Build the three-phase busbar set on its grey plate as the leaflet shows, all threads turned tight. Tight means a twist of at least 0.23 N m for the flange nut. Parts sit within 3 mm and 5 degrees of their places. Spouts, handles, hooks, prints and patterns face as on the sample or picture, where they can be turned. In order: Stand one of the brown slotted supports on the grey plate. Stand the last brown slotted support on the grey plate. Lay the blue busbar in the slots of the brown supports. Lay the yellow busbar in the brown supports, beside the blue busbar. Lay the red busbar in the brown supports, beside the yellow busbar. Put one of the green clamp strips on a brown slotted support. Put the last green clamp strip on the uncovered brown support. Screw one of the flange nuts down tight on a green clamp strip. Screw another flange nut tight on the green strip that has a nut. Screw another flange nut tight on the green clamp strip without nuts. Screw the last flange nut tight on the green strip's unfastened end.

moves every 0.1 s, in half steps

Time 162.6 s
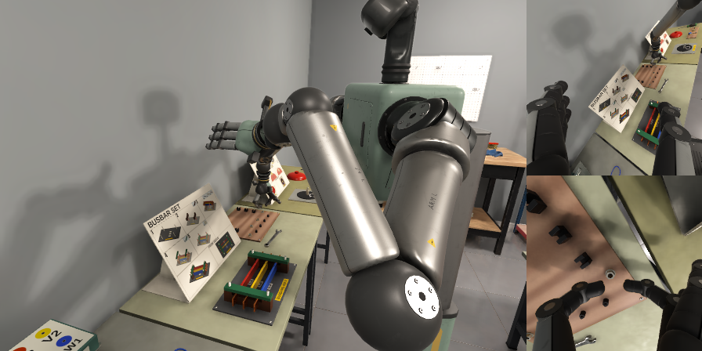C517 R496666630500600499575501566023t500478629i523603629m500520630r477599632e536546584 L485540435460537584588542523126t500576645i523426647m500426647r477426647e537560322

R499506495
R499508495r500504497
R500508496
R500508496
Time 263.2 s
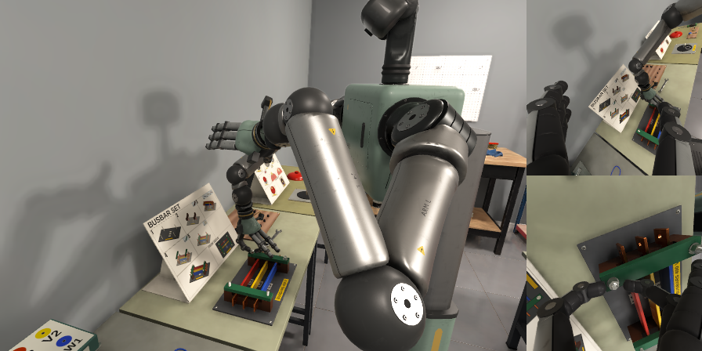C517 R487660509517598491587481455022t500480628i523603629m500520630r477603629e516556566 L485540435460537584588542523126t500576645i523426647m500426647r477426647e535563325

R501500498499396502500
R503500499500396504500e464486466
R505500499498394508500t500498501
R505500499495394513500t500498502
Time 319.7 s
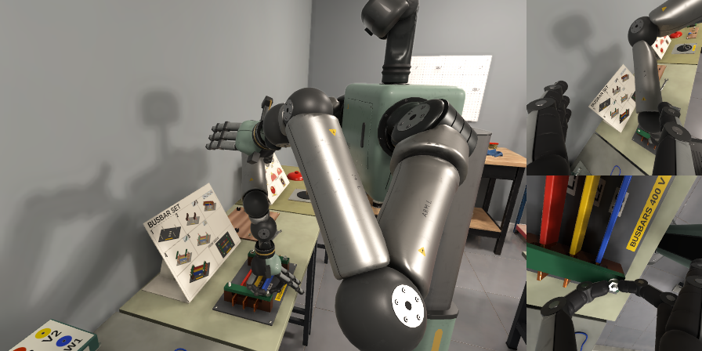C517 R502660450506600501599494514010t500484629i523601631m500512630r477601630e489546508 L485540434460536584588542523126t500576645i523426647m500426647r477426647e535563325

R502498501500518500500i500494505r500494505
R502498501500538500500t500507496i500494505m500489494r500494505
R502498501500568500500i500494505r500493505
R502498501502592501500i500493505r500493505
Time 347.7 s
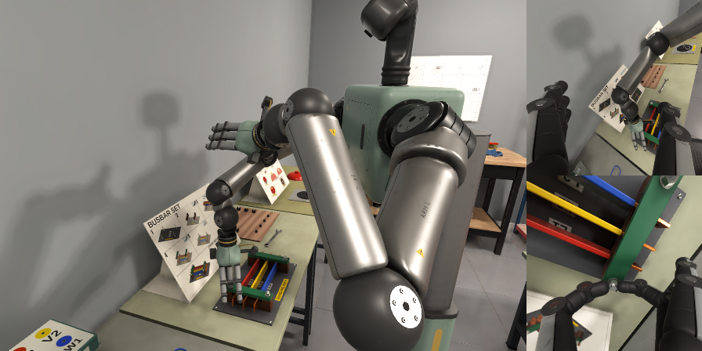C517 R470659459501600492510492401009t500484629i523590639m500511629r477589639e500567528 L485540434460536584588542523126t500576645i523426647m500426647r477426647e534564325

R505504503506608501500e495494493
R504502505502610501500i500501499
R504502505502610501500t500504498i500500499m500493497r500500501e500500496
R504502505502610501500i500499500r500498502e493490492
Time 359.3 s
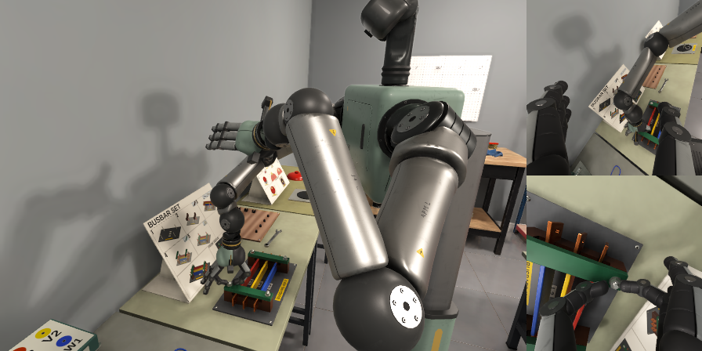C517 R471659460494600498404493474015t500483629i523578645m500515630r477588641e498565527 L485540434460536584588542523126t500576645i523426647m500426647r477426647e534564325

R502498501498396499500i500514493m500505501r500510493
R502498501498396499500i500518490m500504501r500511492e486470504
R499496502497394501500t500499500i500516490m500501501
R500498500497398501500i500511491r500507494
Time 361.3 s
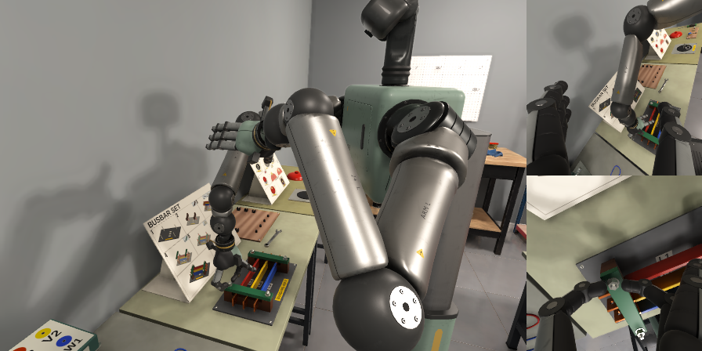C517 R471659460504600506554493584016t500482629i523601631m500516631r477598633e487538508 L485540434460536584588542523126t500576645i523426647m500426647r477426647e534564325

R502500501499452502500t500503500m500495500
R502498501500476500500t500503500m500496500
hold
Rt500499499m500497498
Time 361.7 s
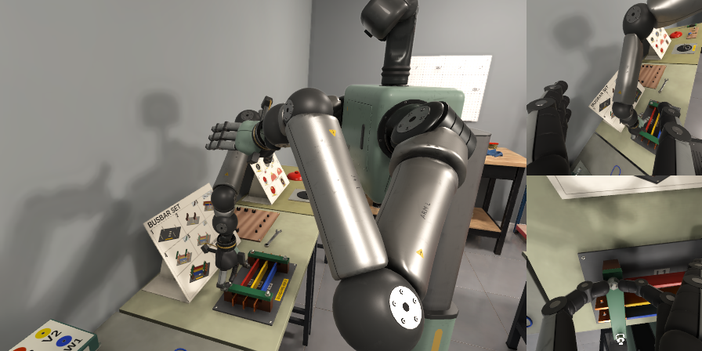C517 R471659460502600506534494594010t500485629i523602630m500513631r477598633e487537507 L485540434460536584588542523126t500576645i523426647m500426647r477426647e534564325

Rt500502498i500498501m500493496r500502498
R502500501499502502500t500504496i500495504m500489493r500499501
R503500499499516502500t500505497i500492506r500496503
R504500498500534500500t500506497i500494505m500490495r500495504
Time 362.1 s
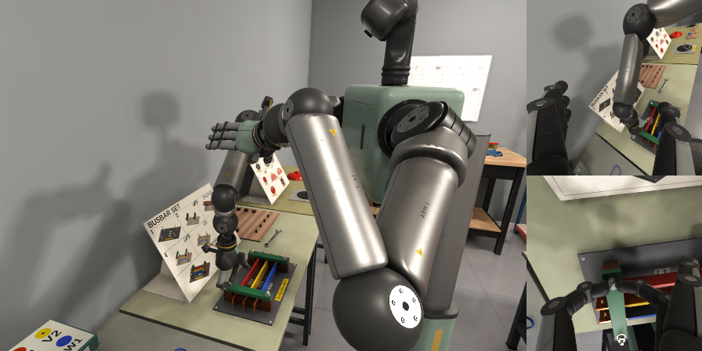C517 R471659460502600506538494592008t500485628i523594636m500511630r477596635e487537508 L485540434460536584588542523126t500576645i523426647m500426647r477426647e534564325

R504500498502564497500i500496503r500495504
R501500498506590494500r500495504
R501500498509602489500i500499500
R501500498509606484500
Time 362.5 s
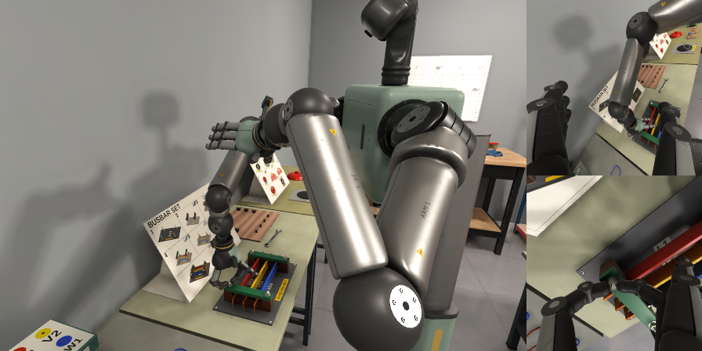C517 R471659460510599506582489556007t500486628i523589640m500511630r477590640e488543509 L485540434460536584588542523126t500576645i523426647m500426647r477426647e534564325

R502500501505606487500
R502502501502606492500
R503502502500604496500
R503502502501604498500
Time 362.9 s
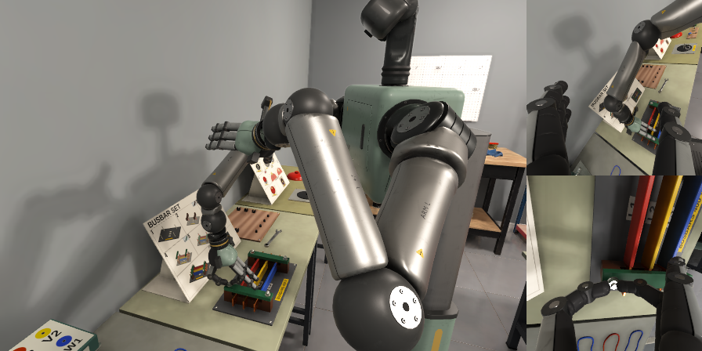C517 R471659459518598496597482482007t500486628i523584643m500511630r477587641e490551517 L485540434460536584588542523126t500576645i523426647m500426647r477426647e534564325

R505504503501604498500
R505504503502604501500e521530551
R505504503509604505500
R506504501515606506500
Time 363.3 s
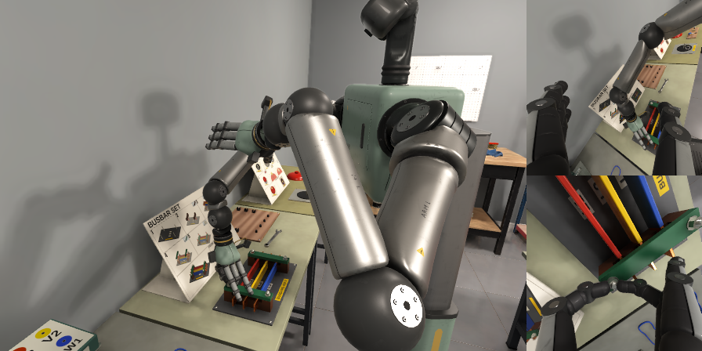C517 R471659459509599487556484419007t500485628i523584643m500511630r477587641e495557528 L485540434460536584588542523126t500576645i523426647m500426647r477426647e535563325

R506504501516606505500
R506504501515606502500
R508504502509604501500e509526492
R508504502504604500500e510524499
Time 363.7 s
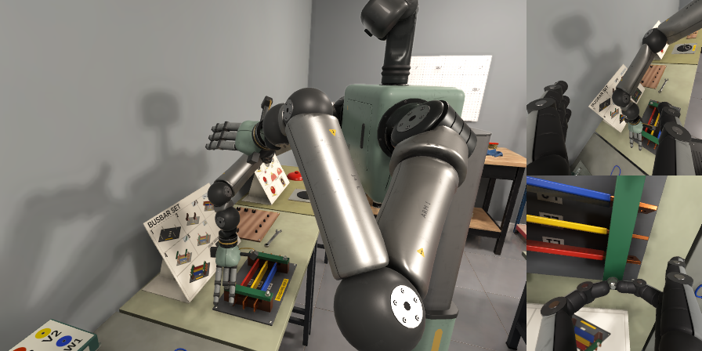C517 R470659459498600493482493402007t500485628i523584643m500510629r477587641e497563528 L485540434460536584588542523126t500576645i523426647m500426647r477426647e535563325

R510504503503604499500
R510504503501604498500
R510504503501604498500e505512491
R510504503501604498500e495494488
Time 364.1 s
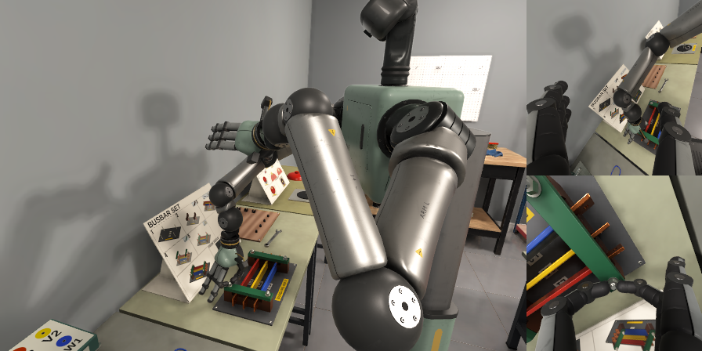C517 R470659459495600496419493442007t500486628i523584643m500511630r477587641e499567528 L485540434460537584588542523126t500576645i523426647m500426647r477426647e534564325

R510504503503606499500e495496485
R510504503503600499500t500504498i500504498m500492497r500501499e502510485
R510504503500576500500t500501499i500501499m500497499e505516487
R509504501500546500500t500499500i500499500m500499500r500501500
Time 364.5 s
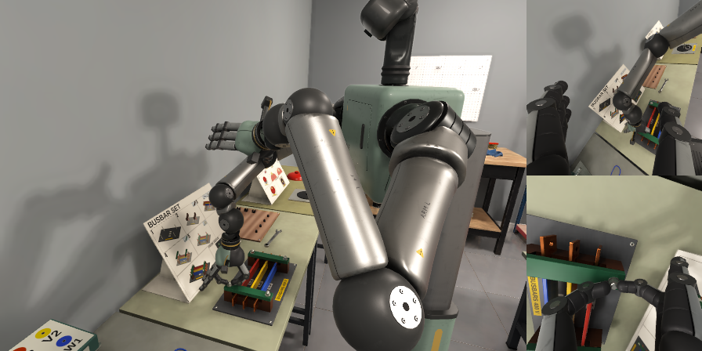C517 R470659460493600500400493507007t500486628i523586642m500512630r477585642e499568526 L485540434460536584588542523126t500576645i523426647m500426647r477426647e534563325

R508504502500510500500i500499501m500501500r500502499
R508502502500474500500t500498500i500497502
R506500501500438500500t500498500
R503500502500410500500t500496500i500502499m500503500r500503498
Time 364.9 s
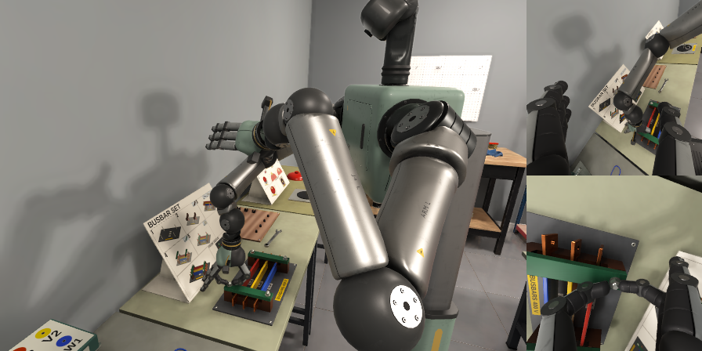C517 R470659460493600499401493492011t500485627i523583644m500514630r477587641e499567526 L485540434460536584588542523126t500576645i523426647m500426647r477426647e535563325

R503502502498396499500t500494501i500509494m500506500r500507495
R503500502498394499500i500513491m500506500r500510493e486472504
R502498501500396500500i500508494m500506500r500507495
R499498502499396502500t500498501i500512491m500502501
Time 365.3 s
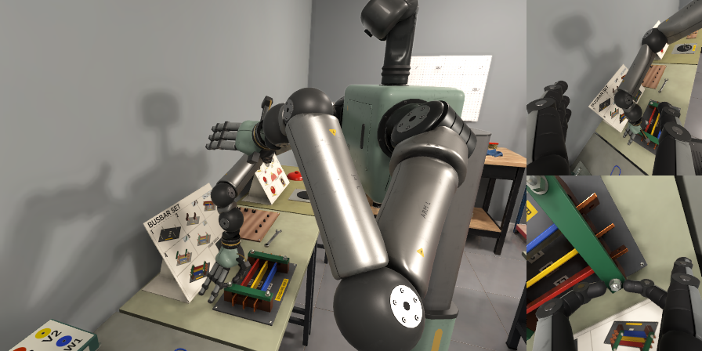C517 R471659459496600495435494425022t500480628i523591639m500520630r477595636e497562527 L485540434460536584588542523126t500576645i523426647m500426647r477426647e535563325

R500500500497396501500m500500501r500505496
R499498502497394501500i500508494r500505496e484468491
R502498501493396500500i500504496
R501498503488396497500i500504496r500504496
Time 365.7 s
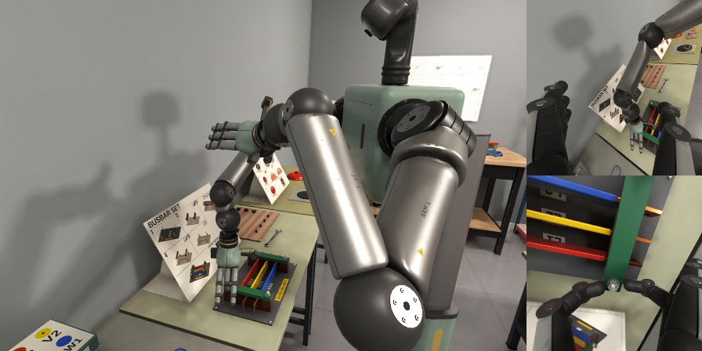C517 R471659459500600492508492401024t500479629i523599632m500520631r477600632e494555527 L485540434460536584588542523126t500576645i523426647m500426647r477426647e535563325

R501498503484398495500r500503497
R499498502483396493500e486472480
R502500501490396494500r500504496
R500500500495396497500r500504496
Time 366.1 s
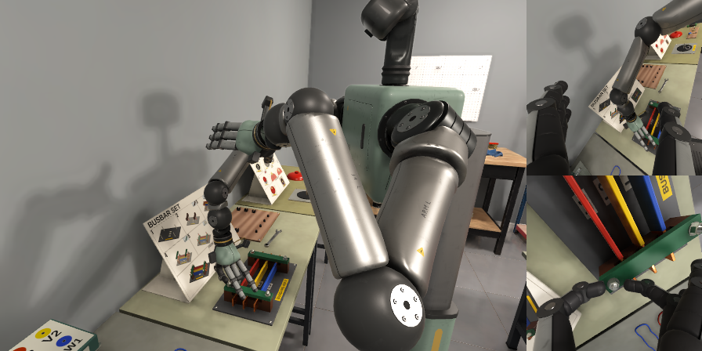C517 R471659459513598488574482435023t500479628i523602629m500520631r477599632e491550523 L485540435460537584588542523126t500576645i523426647m500426647r477426647e534564325

R501498498498396499500
R501498498500396500500t500499501
R503498499501396503500e488466424
R504498500499396506500t500501501m500498500r500503497
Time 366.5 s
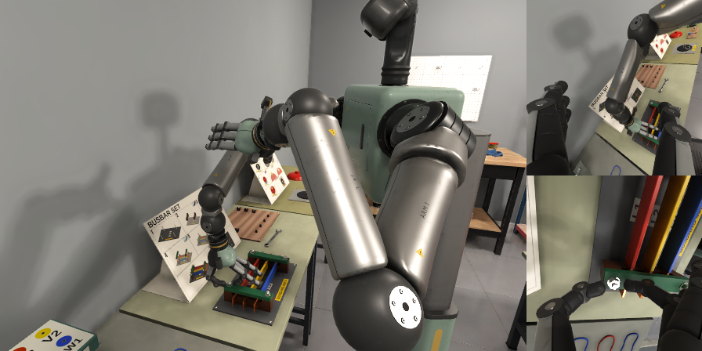C517 R471660459518598501598482507023t500479628i523603629m500520631r477600632e488543509 L485540434460536584588542523126t500576645i523426647m500426647r477426647e534563325

R505498503496396511500t500504501m500494500e496474470
R505500503491402516500e497486498
R502500504490426513500t500504500m500494500e499492513
R502498504494452506500t500504500m500494500e501504514
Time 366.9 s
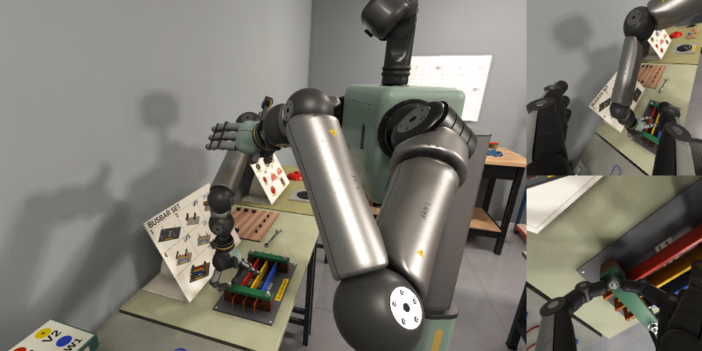C517 R471660459506600505572492569014t500482629i523603629m500515631r477599632e487538507 L485540434460536584588542523126t500576645i523426647m500426647r477426647e534563325

R502498501498476503500
Rt500503499m500499499
Rt500500499m500497498
Rt500502497i500497503m500492495r500501499
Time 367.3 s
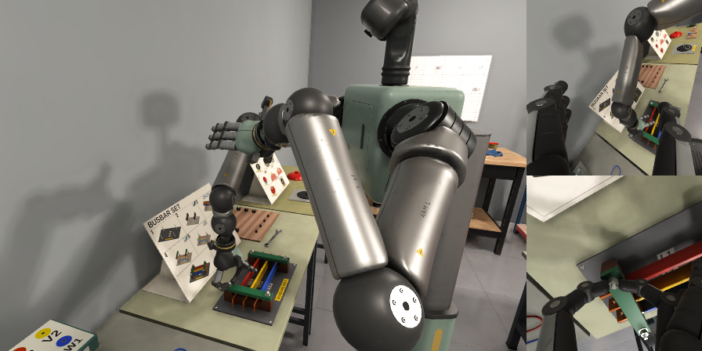C517 R471660459504600505564493576011t500485630i523603629m500513631r477599632e487539508 L485540434460536584588542523126t500576645i523426647m500426647r477426647e534564325

R502498501500504500500t500504496i500494505m500488493r500498502
R501496503501516498500t500505496i500494505m500487493r500495504
R499496502503534495500t500506496i500494505r500494504
R497496501506564490500t500507496i500494505r500494504
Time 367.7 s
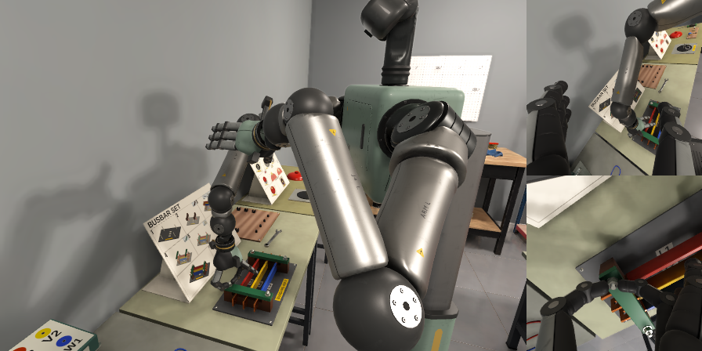C517 R471660460507600506573491568010t500484629i523597634m500512631r477594636e487540508 L485540434460536584588542523126t500576645i523426647m500426647r477426647e534564325

R497496501509590484500i500493505r500494504
R497496501508604486500i500493505r500493504
R498498503505608491500i500493504m500487492r500493504
R500500504502608497500t500504498i500493504m500492497
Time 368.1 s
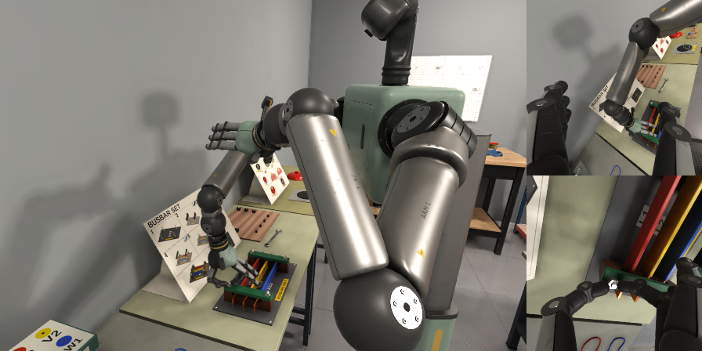C517 R471659459519598501598481504009t500484629i523589639m500511630r477586641e489548511 L485540434460536584588542523126t500576645i523426647m500426647r477426647e534563325

R501500505501608498500t500503498i500497502m500494498r500498501
R503502506501606498500i500500499r500502498e518530561
R503502506503606499500i500503498r500505497
R505502507509606505500i500504497m500495498r500506497
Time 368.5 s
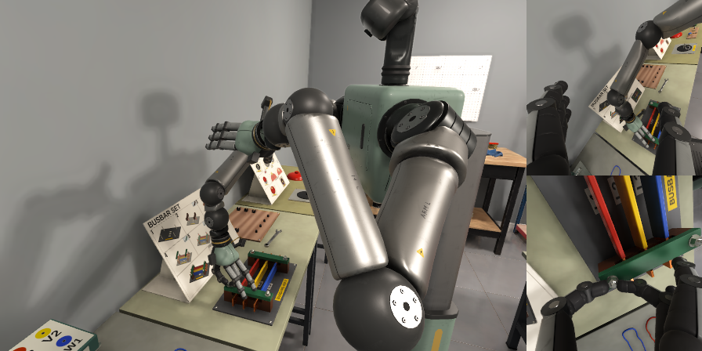C517 R470659459514598487572481434009t500484630i523586641m500511630r477586641e493554525 L485540434460536584588542523126t500576645i523426647m500426647r477426647e535564325

R506504506514608508500
R508502507516608505500
R509502505515608502500i500502499r500502499e508524491
R509502505512606500500t500504497r500503498
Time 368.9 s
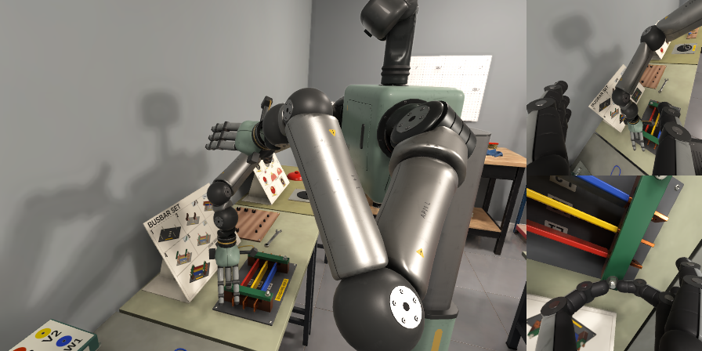C517 R470659459500600492503492400009t500484630i523590638m500510630r477591639e496560528 L485540434460536584588542523126t500576645i523426647m500426647r477426647e534563325

R509502505505604499500r500503497
R509502505503606499500m500496499r500504497
R510502503501606498500
R510502503501606498500e508520493
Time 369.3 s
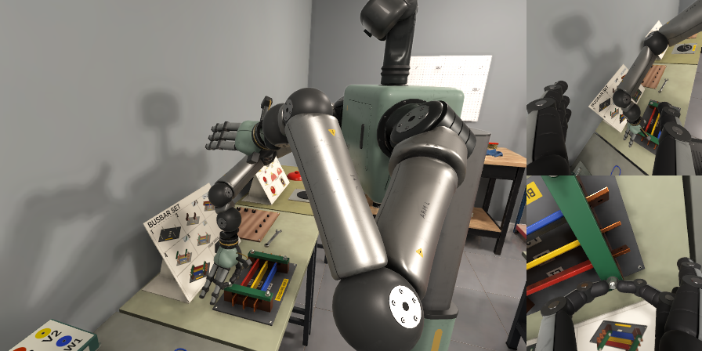C517 R469659460496600495432494427009t500484630i523591638m500511630r477594637e499566528 L485540434460536584588542523126t500576645i523426647m500426647r477426647e534563325

R511500502503606499500e499504490
R511500502503606499500e501506487
R509500501502602501500t500503498m500496499e506516485
R509500501500578500500t500501499m500498500
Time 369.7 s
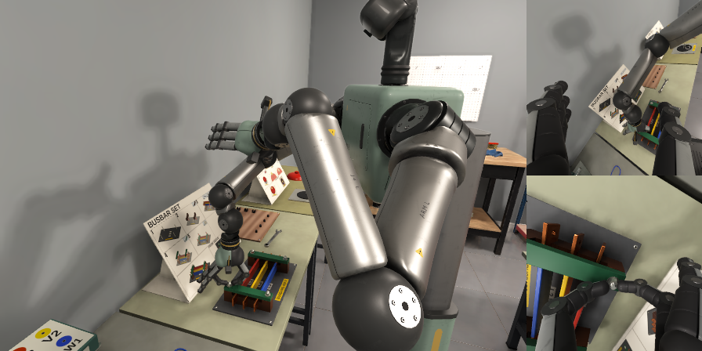C517 R470659460494600500400494494009t500484629i523591638m500511630r477596635e500568526 L485540434460536584588542523126t500576645i523426647m500426647r477426647e534563325

R510500499500548500500t500499500m500500501
R508500498501510498500m500501500
R507498500501476498500t500498500
R504500500498440499500t500498500m500500499
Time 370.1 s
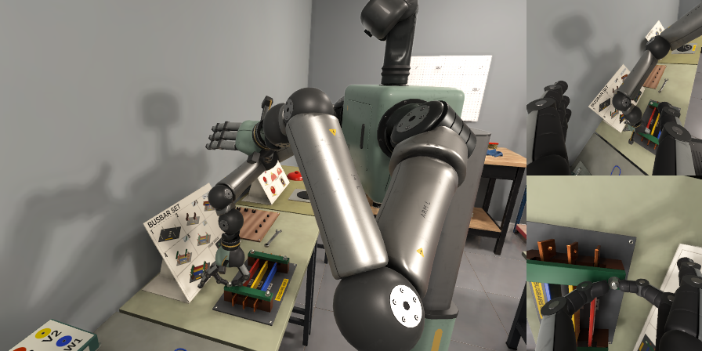C517 R470659460494600500400494506012t500484629i523591638m500514631r477596635e500569525 L485540434460536584588542523126t500576645i523426647m500426647r477426647e534563325

R504500500497412501500t500496500m500502499
R503500502497400501500t500495500i500504497m500506500r500502499
R502498501498400499500t500496500i500507495m500506500r500504497e486472504
R499498502498400499500i500509493m500506500r500505496
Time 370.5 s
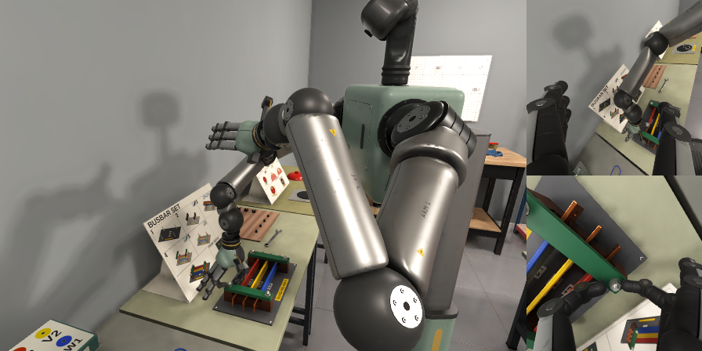C517 R471659460496600496419494441021t500480629i523594636m500518630r477597634e498565527 L485540434460536584588542523126t500576645i523426647m500426647r477426647e535563325

R499498502497398501500i500508494m500502500
R502500501497400501500m500499500r500503497
R502498501497398501500r500502498e484470491
R502498501493400500500i500501499m500499500r500503498
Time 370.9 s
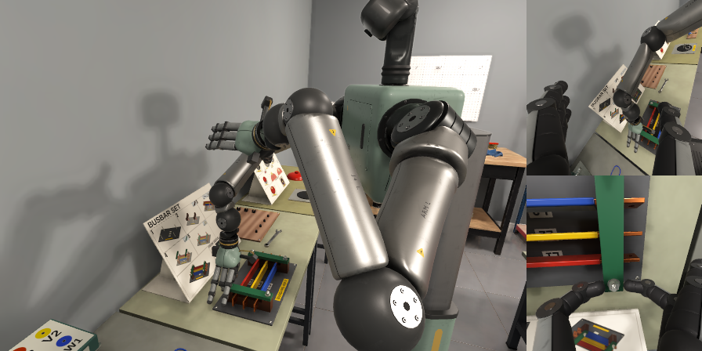C517 R471660459499600493482493402023t500478629i523602630m500520630r477600632e495559527 L485540434460536584588542523126t500576645i523426647m500426647r477426647e535563325

R499496502488398500500r500504496
R499498502483398497500t500502499r500503497
R498498499482398494500
R496496495485398494500e480470463
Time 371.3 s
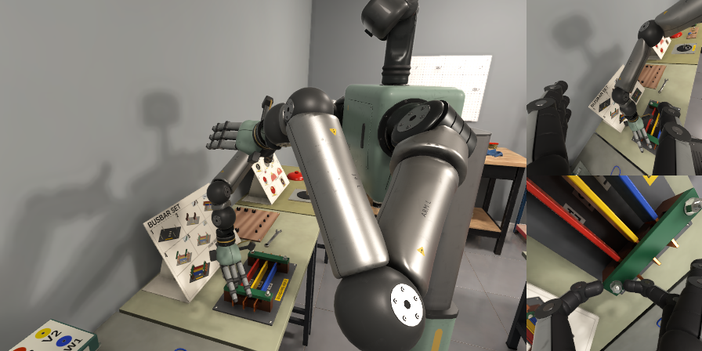C517 R471660461509599487554484417025t500476630i523602629m500519630r477603629e493554528 L485540435460537584588542523126t500576645i523426647m500426647r477426647e535563325

R498496492491398495500t500504498
R502498492497398498500t500505498
R505498496500400500500t500503499
R504496500499400502500
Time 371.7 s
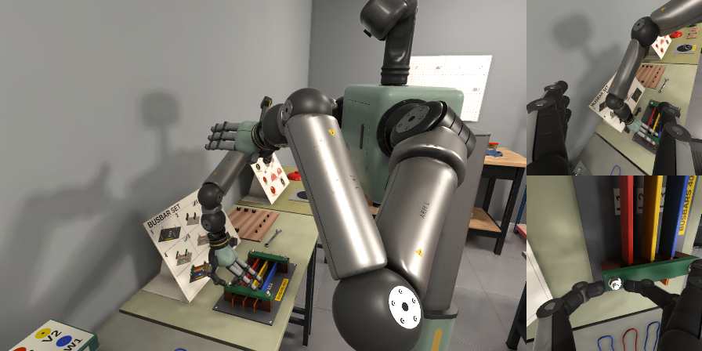C517 R470660459519598495596481478023t500479629i523602629m500519630r477603629e489547515 L485540434460536584588542523126t500576645i523426647m500426647r477426647e534563325

R504496500498400503500t500502499
R507498500498400508500t500503499
R508498498495398513500t500502499m500499500e494460466
R512498495489398515500t500502499m500495500e493476492
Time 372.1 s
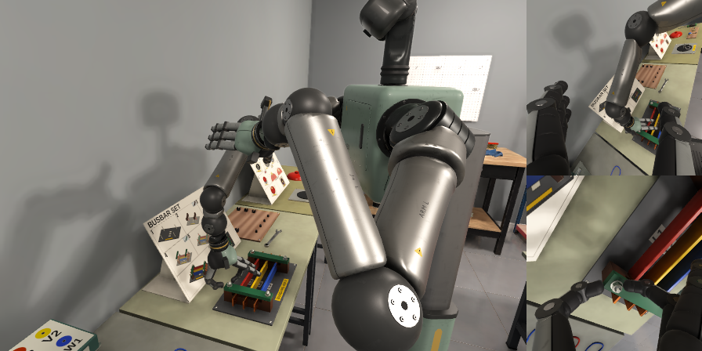C517 R469660461512599506586487549025t500477630i523602629m500519630r477603629e487540506 L485540435460537584588542523126t500576645i523426647m500426647r477426647e534563325

R516498493490402510500t500502499e498494511
R515500497493424505500t500502499m500495500e500506512
R505498503496454502500m500495500e500504504
R501500503499478502500m500499500
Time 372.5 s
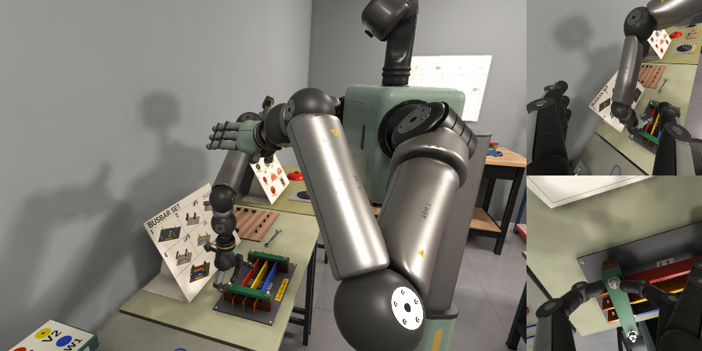C517 R471659459504600505547494588018t500478629i523602629m500514630r477603629e487539508 L486540434460536584587542523126t500576645i523426647m500426647r477426647e534564324

Rt500503499i500499501m500497499r500498502
Rt500505497i500495505m500494496r500495505
Rt500508496i500494505m500490494r500494505
Rt500506497i500494505r500494505
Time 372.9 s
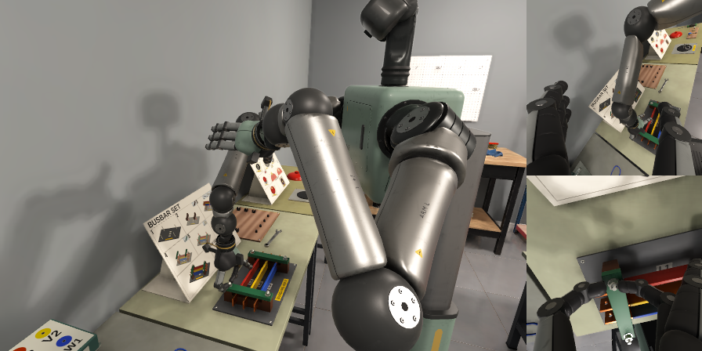C517 R471660460503600506544494589012t500482627i523599632m500512629r477599632e487539508 L485540434460536584588542523126t500576645i523426647m500426647r477426647e534564325

Rt500506498i500492506m500490495r500494505
Ri500495504m500491496r500494505
Rt500504499i500496503r500493505
R502498501500514500500t500504499m500490495
